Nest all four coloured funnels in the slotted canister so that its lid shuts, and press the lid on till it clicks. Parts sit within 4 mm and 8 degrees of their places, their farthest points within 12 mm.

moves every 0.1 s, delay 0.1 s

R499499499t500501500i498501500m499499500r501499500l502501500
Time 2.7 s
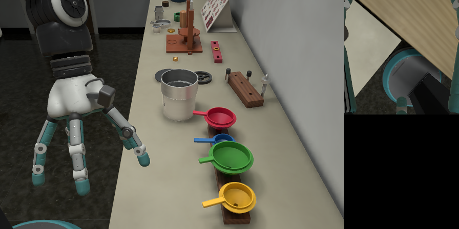C538 R464591333516590459404523515158t500410647i585472647m553573647r447573647l415472647e407444363

Rt500505500i494502501m496495501r504495501l506502501
Rt500527507i480506505m493490503r511485505l512504503
Rt500533507i480506505m492489503r511485505l513504503
Rt500533505i480507504m493490502r510486503l512504502
Rt500530500i480507502m494492501r506491501l510503501
Rt500522498i480507501m495493500r504494500l508503500
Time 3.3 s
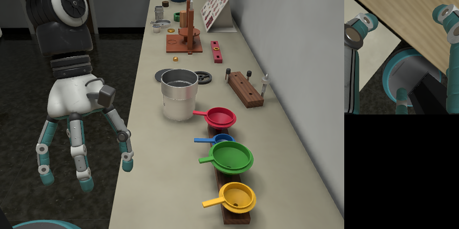C538 R464590333515590459404523515115t500446654i563480652m544560650r460556651l430477650e407444363

Rt500517496i480506499m495494499r504494499l507502499
Rt500512495i480506498m496494499r504495499l507502499
Rt500510495i481506497m496494499r504495499l507502499
Ri485505496m496494499r504495499l507502499
Ri489504496m496494498r504495498l506502498
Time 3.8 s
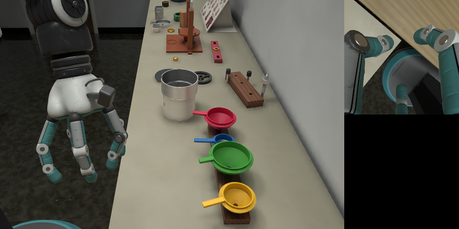C538 R464590333515590459404523515084t500472648i533489650m537551649r465548650l441481649e407444363

Rm496495498r503495498l505502498
Rr503496498
Rr503496498
hold
R498499499
hold
R498499499
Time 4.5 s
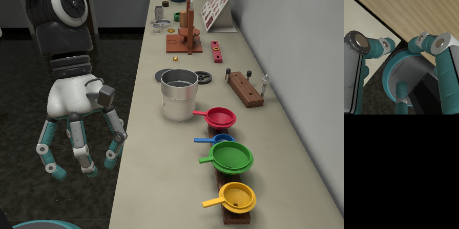C538 R464590333515590459404523515071t500473647i525492647m532545647r471540647l447483647e407444363

hold
hold
B500501500
B502507500
B504518500
B507531500
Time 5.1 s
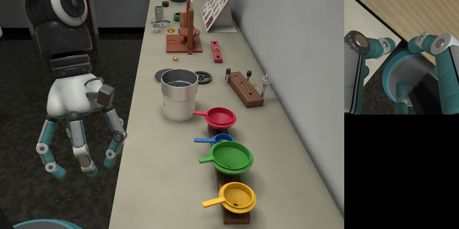C538 R464590334516590460404523515071t500473647i525492647m532545647r471540647l447483647e407444364

B509542500
B511551500
B513557500
B514562499
B514564499
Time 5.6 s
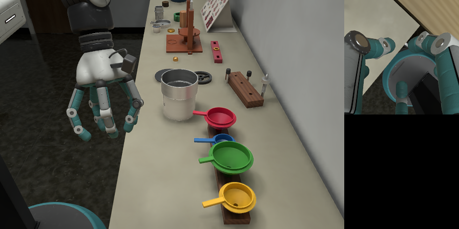C538 R470590360516590459404523515071t500473647i525492647m532545647r471540647l447483647e412444386

B514563500
B513560500
B512554500
B510547500
B508537500
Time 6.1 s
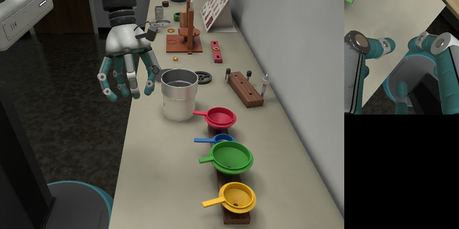C538 R477590392515590459404523515071t500473647i525492647m532545647r471540647l447483647e420444419

B506526499
B503514500
hold
hold
hold
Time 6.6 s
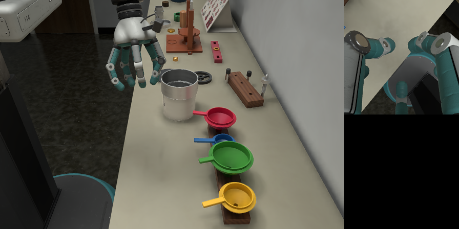C538 R479590401515590459404523515071t500473647i525492647m532545647r471540647l447483647e422444431

hold
hold
hold
hold
hold
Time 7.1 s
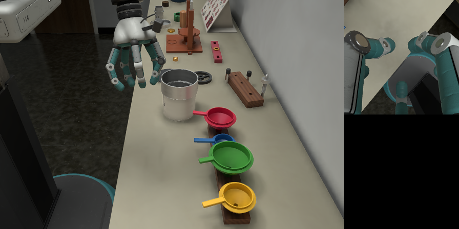C538 R479590401515590459404523515071t500473647i525492647m532545647r471540647l447483647e423444431

R506504496501504499500
R515510492501509498500
R525517488502514497500
R531522486503519496500
R532523485504523495500
R529521486504524494500
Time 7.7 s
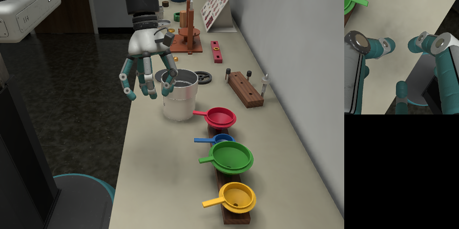C538 R489597397511591459410526535071t500473647i525492647m532545647r471540647l447483647e434451428

R525518488504524493500
R522516489504524493500
R520515490504524494500
R519514491504524494500
R517514491505524494500
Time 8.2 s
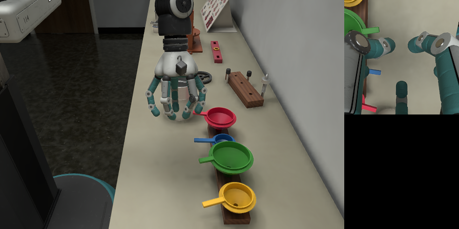C538 R502608391503593463438530572071t500473647i525492647m532545647r471540647l447483647e447463423

R515513491505524494500
R514512492505524494500
R514512494505524494500
R512512494505524495500
R511511494505524495500
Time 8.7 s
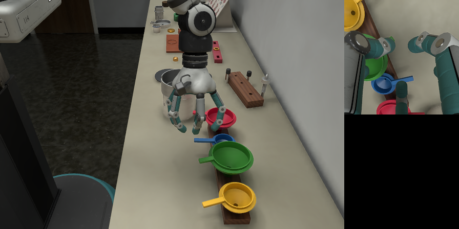C538 R510614387498596471474528593071t500473647i525492647m532545647r471540647l447483647e454473418

R511510494506524495500
R510510494506524495500
R508511494506523496500
R507510495506523497500
R506509496506520497500
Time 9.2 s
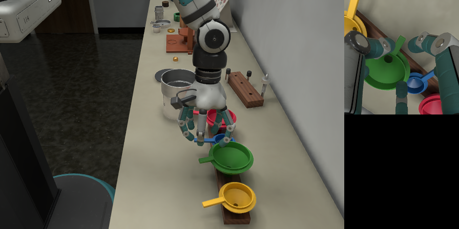C538 R516621385496598482520519596071t500473647i525492647m532545647r471540647l447483647e457481413

R504507498505516498500
R502504498503512498500
R501504499503509499500
R501505499503510499500
R501506498504512499500
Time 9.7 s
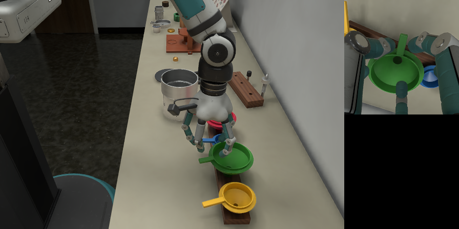C538 R519625383495600493550509586071t500473647i525492647m532545647r471540647l447483647e459486409

R501506498504512499500
R500505499503510499500
R499503500
R499500500501501500500
hold
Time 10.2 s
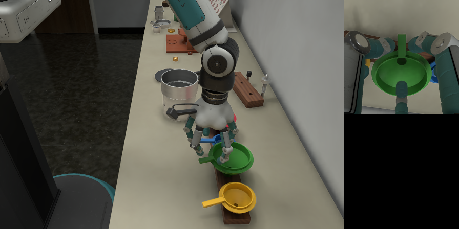C538 R520629383496600499565504576071t500473647i525492647m532545647r471540647l447483647e459489407

hold
R497507500
R495515499499500500500
R495521499
R497522499
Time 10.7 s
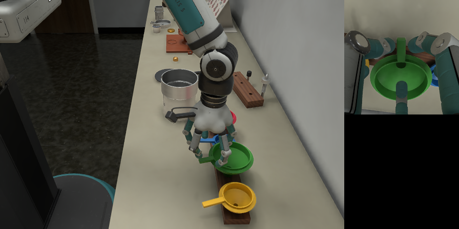C538 R519632383495600499565504576071t500473647i525492647m532545647r471540647l447483647e460491406

R497520499
R499515500
R499508500
hold
hold
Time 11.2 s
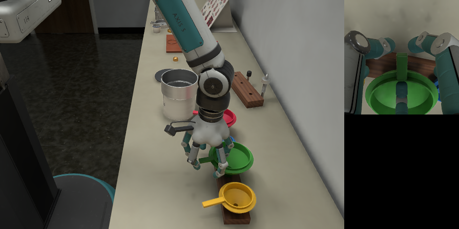C538 R518641382495600499565504576071t500473647i525492647m532545647r471540647l447483647e462498405

hold
hold
hold
R500498501
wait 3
R499500499500501499500
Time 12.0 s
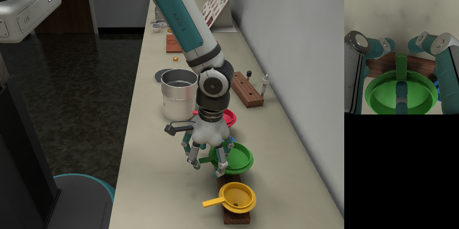C538 R519641383495600499565504576071t500473647i525492647m532545647r471540647l447483647e462498405

R498501499
hold
hold
hold
Rt500510500i491503500r508489500
hold
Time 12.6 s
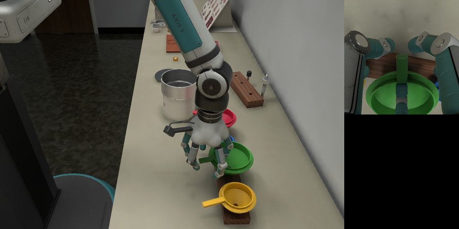C538 R518642382496600499566504575071t500473647i525492647m532545647r471540647l447483647e462498405

Ri491503500r507490500
hold
Rt500505499i494502498r504494499
Rt500507498i491502496r506492498
Rt500508497i489503494r507490496
Rt500509496i488503493r509487495
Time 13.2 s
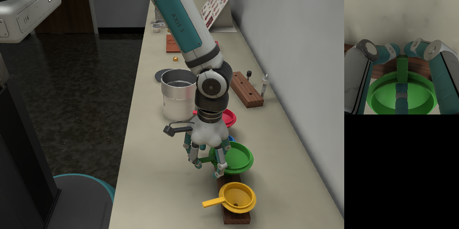C538 R518641382496600499566504575057t500483648i518494648m532545647r478531648l447483647e462498405

R499500500t500509495i487503493r510486494
Rt500509494i486503492r511485494
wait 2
R499490500501500498500
R499480500501500496500
R499471500501500496500
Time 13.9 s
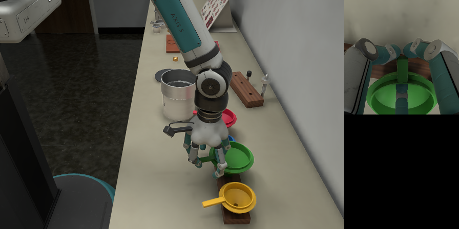C538 R518640382497600499565502576057t500484646i517495647m532545647r478531648l447483647e461497405

R498466502501501497500
R495460508501503499500t500496503i502502501r502497499
R493455516500505500500i505498503r494509503
R489457528500506500500t500494504r492511504
R486464535500507500500t500498501r496505501
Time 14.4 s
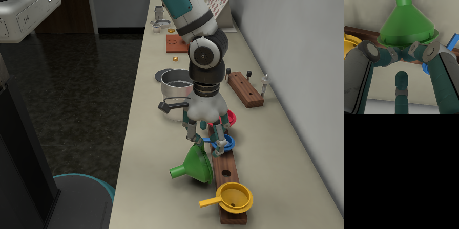C538 R517622386502600500569499573050t500486646i514496646m532545647r483524645l447483647e455480408

R489479525r499501500
hold
hold
R499499499500500500500
hold
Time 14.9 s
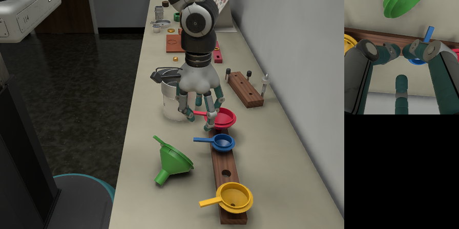C538 R513612396502600500573499568055t500484647i515495646m532545647r479529647l447483647e451470414

hold
hold
hold
hold
hold
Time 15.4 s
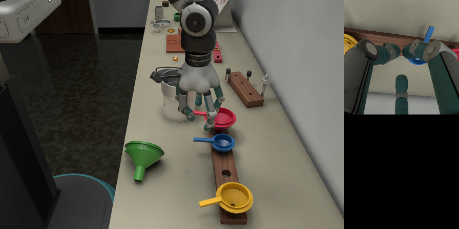C538 R513612396502600500573499568055t500484647i515495646m532545647r479529647l447483647e450470414

hold
Rt500487499i508497500m492489501r492512501l484495500
Rt500485500m496493503r488516503
Rt500475504i514495504m494492502r488516502l485495499
Rt500470505i517495505m493490501r488516501l491497500
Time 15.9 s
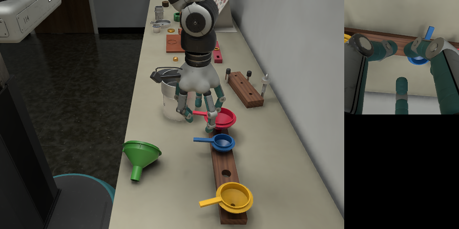C538 R513612396502600500573499568063t500474647i520493646m528539648r474537648l437480647e450470414

Rt500470502i517495504m492489499r489515499l495498500
Rt500475498i515496502m492488498r490514498
Rt500477496i514496501m492488498r492511498
Ri514495500m492489498
Rt500491498i513495499m492489497r498503499
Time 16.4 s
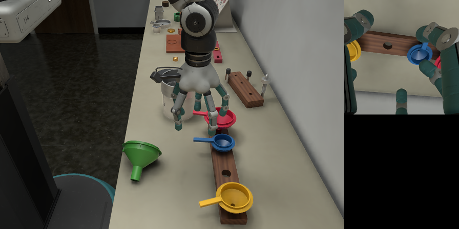C538 R513612396502600500573499568096t500433649i542487651m518525648r458558648l428477647e450470414

Ri513496499m491489496r499501499
Ri513496498m492489495
Ri513496498m492489495
R498500500i513496497m492489494
R491502504499500502500i511496497m492490494
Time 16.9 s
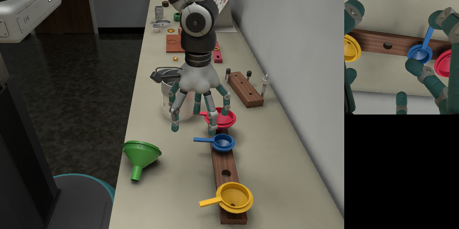C538 R513612396502600500573499568093t500425647i559481650m507510643r456561647l428477647e450470414

R482504508498501506500m492490493
R473506513495501509500m494492494
R467508516492501511500
R465509518489501512500
R466508517487501512500
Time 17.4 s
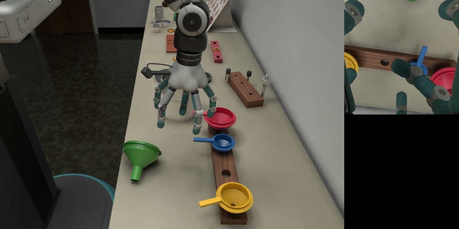C538 R503615400490599493573512567088t500425647i571477647m496496634r455561647l428477647e451469418

R469508515486499511500
R471508514485498509500
R474510512484497507500
R478510511484496505500
R480512510484495504500
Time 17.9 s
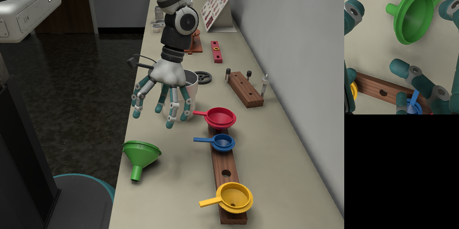C538 R488619407474592470568539562089t500425647i572476647m496495633r455561647l428477647e455473431

R483512508485494502500
R487512506487495501500
R490511504490495500500
R491513503490494499500
R490516504488493498500
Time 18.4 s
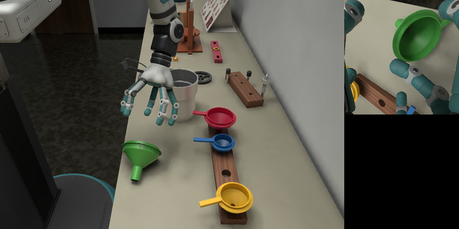C538 R479626411475578443560559554089t500425647i572476647m496495633r455561647l428477647e460481443

R490521504487492497500
R492526504487491496500
R494532502488491495500
R496534501489492494500
R497529500492493494500
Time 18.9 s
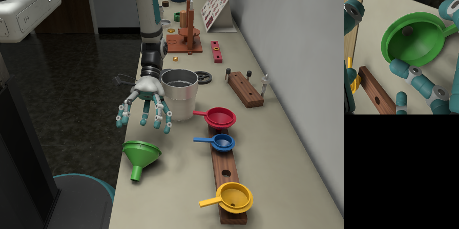C538 R475638413489564424556568548089t500425647i572476647m496495633r455561647l428477647e464498456

R498521500496495496500
R499511499499498498500
hold
hold
hold
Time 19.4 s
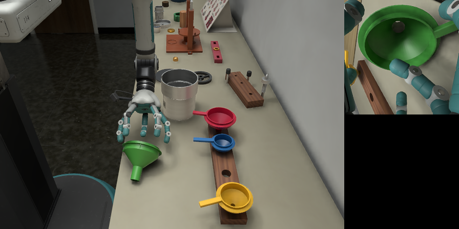C538 R475647413498557418557568546089t500425647i572476647m496495633r455561647l428477647e466510461

R498503492
R498507485500499500500
R498509482
R498508484
R498508486
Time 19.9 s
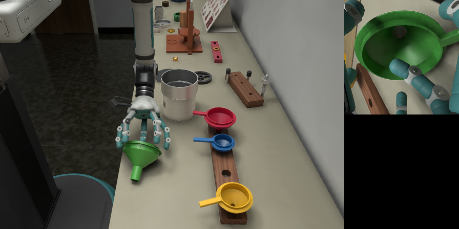C538 R475650407498558418556568547089t500425647i572476647m496495633r455561647l428477647e467512457

R498507488
R499504492
R499501497
hold
hold
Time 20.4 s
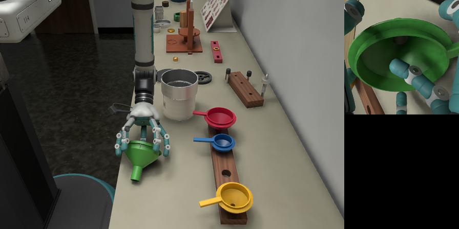C538 R475653404498558418556568547089t500425647i572476647m496495633r455561647l428477647e468515453

Rt500512500i490504500r507491500l510503500
Rt500520500i484505501r510486501l516505501
Ri485505501r510487501l515505501
Ri488504500r507490500l512504500
Rt500511499r509488499l512504499
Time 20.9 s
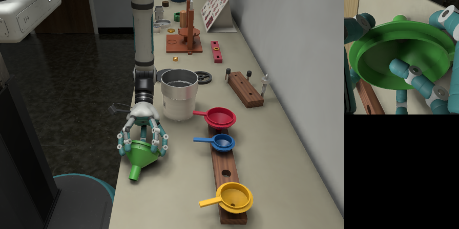C538 R475653404498558418556568547068t500442647i557481648m496495633r464550647l441481648e468515453

Rt500505499r505493499l508503498
Rt500501500i498501499r502497499l502501499
Rt500496500i496502498
Rt500495501i493502498r500498499l499500500
Rt500498500i492503498l499501500
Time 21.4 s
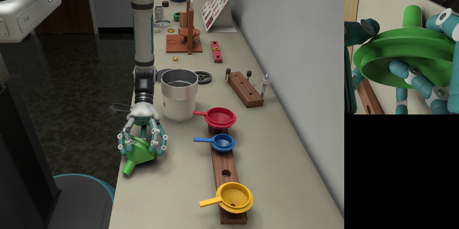C538 R474653404498558418556568547061t500446646i554482646m496495633r468545646l448483646e468515453

Ri491503499r501498500l498501500
Ri492503501
hold
hold
hold
